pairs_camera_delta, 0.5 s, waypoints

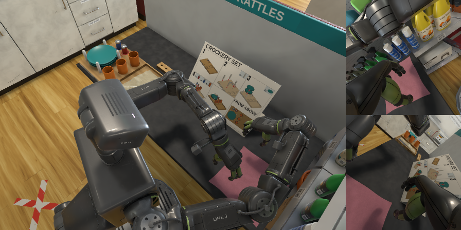R 340 96 913, -1 57 82, -70 -59 40, 62, tips 15 8 124, 24 86 126, 6 86 125, -10 40 66, -21 39 60. L 195 209 836, 0 57 82, -71 -58 41, 62, tips 15 -8 124, 24 -85 125, 7 -85 126, -10 -40 66, -21 -39 59. Base. Camera 1753, 0 -57 -82

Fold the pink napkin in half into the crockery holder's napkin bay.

R: position x=-1 y=-1 z=+0 rotation rx=-0.1 ry=+0.1 rz=-0.1 grip=-1 thumb thumb_x=+0 thumb_y=+0 thumb_z=+0 index index_x=+0 index_y=+0 index_z=+0 middle middle_x=+0 middle_y=+0 middle_z=+0 ring ring_x=+0 ring_y=+0 ring_z=+0 little little_x=+1 little_y=+0 little_z=-1 | L: position x=+0 y=+0 z=+0 rotation rx=-0.1 ry=+0.0 rz=+0.0 thumb thumb_x=+0 thumb_y=+0 thumb_z=+0 index index_x=+0 index_y=+0 index_z=+0 ring ring_x=+0 ring_y=+0 ring_z=+0 little little_x=+0 little_y=+0 little_z=+0 | base forward=+9 left=-45 turn_left=-1.3
